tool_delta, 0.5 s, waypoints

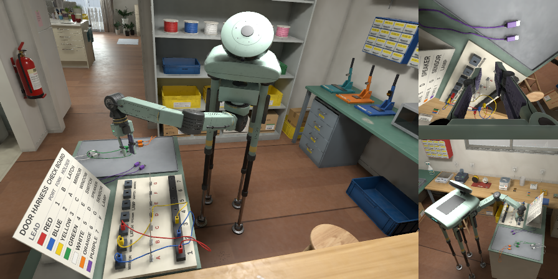R -339 691 938, 18 97 -17, 69 0 72, 27. Base. Camera 861, 4 54 84, 100 -7 0

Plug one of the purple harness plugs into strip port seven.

R514521518486515429500 B500500500
